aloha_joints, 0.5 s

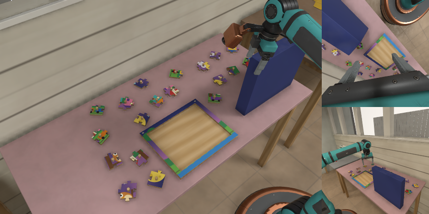R joints 4 -12 95 9 94 -67, 535 1 363, 7 15 -99, -90 43 0, 92. Camera -29 746 1099, 56 -33 -76, -51 -86 0
[0.070, -0.209, 1.653, 0.152, 1.638, -1.177, 0.84]

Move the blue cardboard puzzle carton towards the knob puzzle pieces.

[0.353, -0.086, 1.528, 0.193, 1.740, -1.775, 0.84]
